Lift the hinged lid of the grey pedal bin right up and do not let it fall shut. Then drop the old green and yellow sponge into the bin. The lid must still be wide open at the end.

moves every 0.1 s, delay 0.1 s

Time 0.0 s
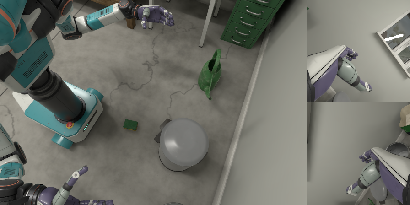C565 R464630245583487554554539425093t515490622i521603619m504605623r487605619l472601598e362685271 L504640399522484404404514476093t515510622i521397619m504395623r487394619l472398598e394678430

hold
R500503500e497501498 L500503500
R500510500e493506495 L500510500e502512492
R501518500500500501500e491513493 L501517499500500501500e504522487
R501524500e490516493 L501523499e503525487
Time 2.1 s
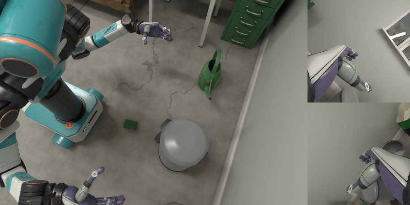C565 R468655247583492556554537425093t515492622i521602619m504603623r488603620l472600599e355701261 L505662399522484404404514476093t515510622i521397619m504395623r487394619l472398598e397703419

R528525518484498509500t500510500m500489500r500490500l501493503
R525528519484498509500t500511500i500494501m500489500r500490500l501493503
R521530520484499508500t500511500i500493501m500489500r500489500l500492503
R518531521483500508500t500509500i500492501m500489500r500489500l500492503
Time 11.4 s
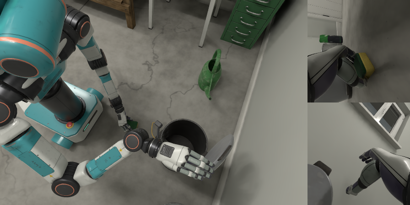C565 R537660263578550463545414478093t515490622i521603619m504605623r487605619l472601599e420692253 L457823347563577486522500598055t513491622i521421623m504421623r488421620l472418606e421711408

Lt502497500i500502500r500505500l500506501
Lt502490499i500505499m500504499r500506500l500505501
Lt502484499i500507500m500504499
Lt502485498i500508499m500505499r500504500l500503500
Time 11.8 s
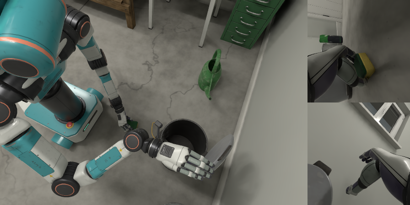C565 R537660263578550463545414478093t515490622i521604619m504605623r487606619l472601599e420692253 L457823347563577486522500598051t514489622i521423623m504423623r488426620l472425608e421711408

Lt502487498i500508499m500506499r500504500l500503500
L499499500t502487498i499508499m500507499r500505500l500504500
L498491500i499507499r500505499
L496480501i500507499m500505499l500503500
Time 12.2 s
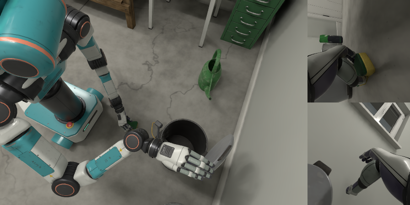C565 R537660263578550463545414478093t515490622i521604619m504605623r487606619l472601599e420692253 L457823347563577486522500598042t514484622i521427623m504427623r487430620l472429608e421711408

L495467501t501488498m500505499r500503500
L495459502t500490499i500506500r500503500l500502500
L495461502t500492499i500505500m500504500
L496468502t500494499i500504500m500503500r500503500l500502500
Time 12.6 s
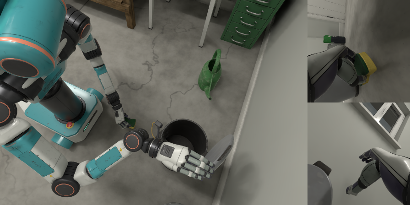C565 R537660263578550463545413478093t515490622i521604619m504605623r487606619l472601599e420692253 L454808348562577486522500598040t516483622i521428623m504429622r487433620l472432608e413706421

L498481501t500495500r500503500l500502500
L499494500
Lt500495500
Lt500494499i500504500
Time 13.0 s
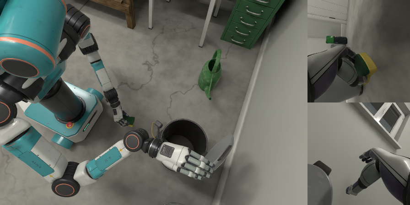C565 R537660263578550463545413478093t515490622i521604619m504605623r487606619l472601599e420692253 L453801348563577486522500598043t516486623i521428623m504429623r487434620l472434608e408702427

Lt500494499i500503500
L501497500r500502499l500501500
L503486499499501500500
L506473497499502501500
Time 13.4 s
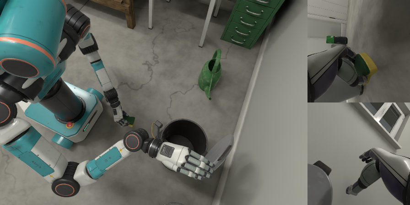C565 R537660263578550463545414478093t515490622i521604619m504605623r487606619l472601599e420692253 L454800348563577486522500598043t516487623i521428623m504429623r487435620l472434608e408702427

L511462493498503502500r500502500
L517456489497503501500
L522454486497502500500t499495499
L524455484498502500500e514495510
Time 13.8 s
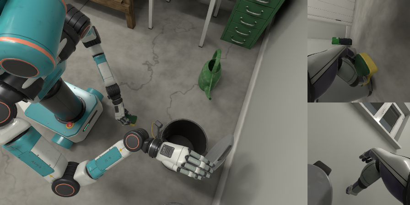C565 R537660263578550463545413478093t515490622i521604619m504605623r487606619l472601599e420692253 L460783344561577481526504597043t516487623i521428623m504430623r487435620l472435608e412698435

L526456483498502500500e516498506
L527457483497502499500
L528458483497502498500
L529459483498501498500
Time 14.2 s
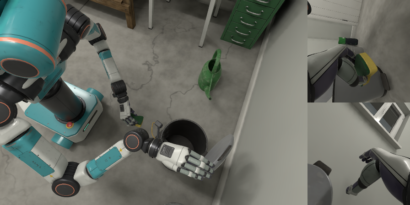C565 R537660263578550463545413478093t515490622i521604619m504605623r487606619l472601599e420692253 L471763337561576476529507595043t516487623i521428623m504430623r487436620l472435608e419696439

L529459483498501498500
L530459483498501497500
L531460483498501496500
L532461484498501496500e524505489
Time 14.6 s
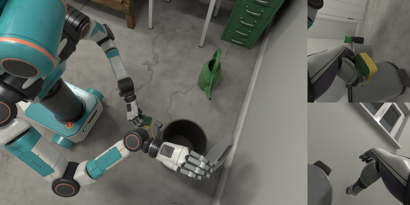C565 R537660263578550463545413478093t515490622i521604619m504605623r487606619l472601599e420692253 L485745329563573473531508595043t516487623i521428623m504430623r487436620l472435608e430697437

L533462484498500497500e525505487
L533463483498500496500
L535465483499500495500
L537467482499499496500
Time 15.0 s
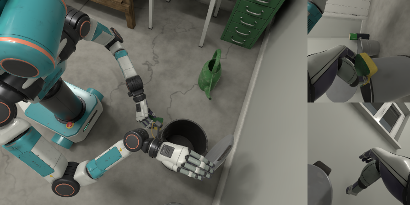C565 R537660263578550463545413478093t515490622i521604619m504605623r487606619l472601599e420692253 L500729321567568471532509594043t516487623i521428623m504430623r487436620l472435608e442699432

L540471481498499496500
L542477480499499496500
L543487478500498497500
L543498476500498497500e525502468
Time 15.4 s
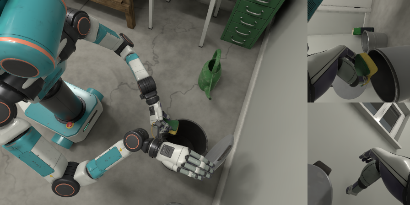C565 R537660263578550463545414478093t515490622i521604619m504605623r487606619l472601599e420692253 L518717312571564472530508595043t516487623i521428623m504430623r487436620l472435608e457699422

L539516478501499498500e519502469
L532531482502499499500
L522541487503499500500
L512544492504500500500
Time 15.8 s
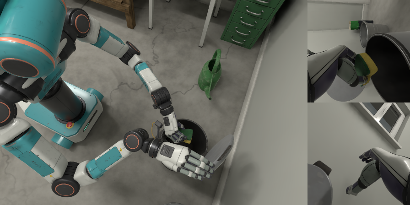C565 R537660263578550463545414478093t515490622i521604619m504605623r487606619l472601599e420692253 L535726303573563475528505596043t516487623i521428623m504430623r487436620l472435608e466700409

L505536496504500499500t499499500i500498500m500497501r500494501l500494500
L501525499t499505500i500488500m500486501r500486501l499484499
L499512500501500500500t499509499i500482499m500481500r500474499l500478497
L499504501t500508499i500485499m500483499r501478498l500484497
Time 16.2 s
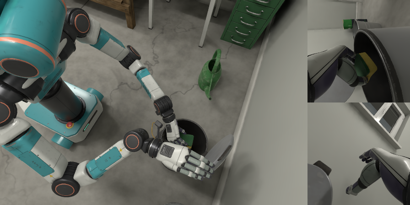C565 R537660263578550463545414478093t515490622i521604619m504605623r487606619l472601599e420692253 L537740302574564478528501596056t515491623i521419624m504420624r487425621l471424607e467701403

Lt500506499i500491499l501490497
Lt500502500i500497500m500497500l500494498
Lr500499500
Li500501500
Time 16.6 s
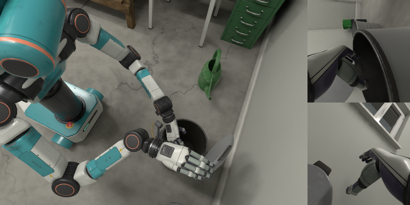C565 R537660263578550463545413478093t515490622i521604619m504605623r487606619l472601599e420692253 L537741302573564478528500596075t515497622i521407622m504408623r488407619l472409604e467701403

Lm500500499
hold
hold
hold
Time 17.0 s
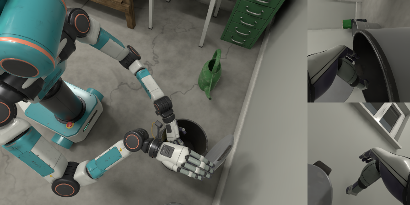C565 R537660263578550463545414478093t515490622i521604619m504605623r487606619l472601599e420692253 L537741302573564478528500596074t515497622i521408622m504408623r488407619l472408603e467701403

hold
hold
L497490503t500499500i500501500m500501500r500501500
L492480506t500503500i500497500m500497501r500498500l500497499
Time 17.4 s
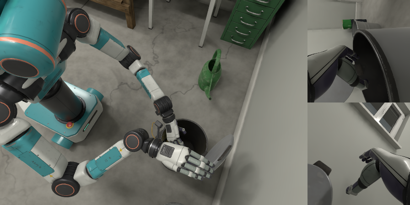C565 R537660263578550463545414478093t515490622i521604619m504605623r487606619l472601599e420692253 L537740302573564478528500596074t515497622i521408622m504408623r488407619l472408603e467701403

L485471511t500506500i500494499m500494501r500494500l500495498
L477467517t500509500i500491498m500491500r500494501l500493497e487501521
L471466522t500510500i500491498m500490500r500493501l500493496
L467469524
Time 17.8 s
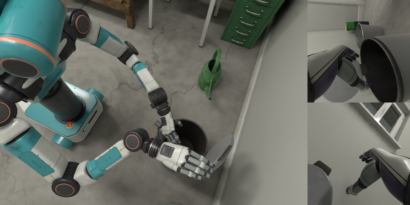C565 R537660263578550463545413478093t515490622i521604619m504605623r487606619l472601599e420692253 L529727308573564478528501596088t515504622i521401621m504400623r488401620l472402601e464701410

L466473525t500504500
L467478525r500496499
L474484520
L482490513
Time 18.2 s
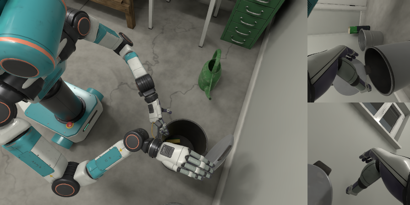C565 R537660263578550463545413478093t515490622i521604619m504605623r487606619l472601599e420692253 L514716319573564478529500596093t515510622i522397619m504395623r488396620l472399599e456699423

L491495506
L497498502
hold
hold
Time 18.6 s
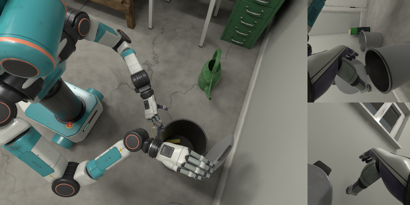C565 R537660263578550463545414478093t515490622i521604619m504605623r487606619l472601599e420692253 L511714321573564478528500596093t515510622i522397619m504395623r488394619l472399599e453698427

hold
hold
hold
hold
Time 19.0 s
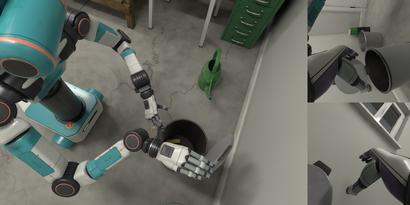C565 R537660263578550463545413478093t515490622i521604619m504605623r487606619l472601599e420692253 L511714321573564478528500596093t515510622i522397619m504395623r488394619l472399599e453698427

hold
hold
hold
hold
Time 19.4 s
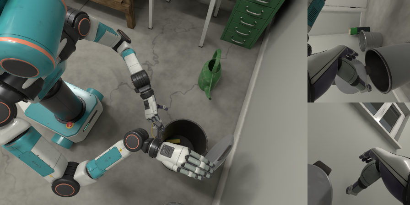C565 R537660263578550463545413478093t515490622i521604619m504605623r487606619l472601599e420692253 L511714321573564478528500596093t515510622i522397619m504395623r488394619l472399599e453698427

done
